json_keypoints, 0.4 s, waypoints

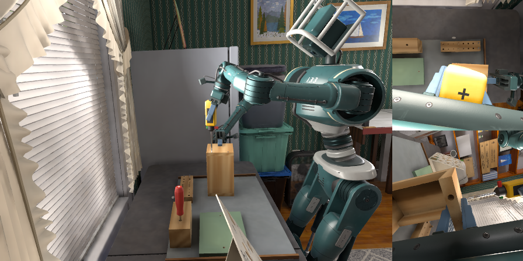R 446 -168 956, 10 100 0, 0 0 100, 15. L 492 -75 1123, 37 -10 -93, -26 -97 0, 42. Base. Camera 555 1122 1351, 0 -97 -23, -100 1 -4
{"right": {"points": [433.8, -287.3, 956.0, 445.6, -167.9, 938.6, 445.6, -167.8, 973.2]}, "left": {"points": [447.9, -63.3, 1233.8, 483.8, -104.9, 1122.7, 500.0, -45.2, 1122.8]}, "base": [0.0, 0.0, 0.000]}

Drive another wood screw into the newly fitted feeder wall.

{"right": {"points": [435.2, -287.6, 954.2, 446.7, -168.1, 944.7, 446.7, -168.2, 964.7]}, "left": {"points": [452.6, -64.1, 1214.0, 488.1, -100.1, 1102.1, 502.0, -50.3, 1102.4]}, "base": [-0.1, -0.1, 0.000]}
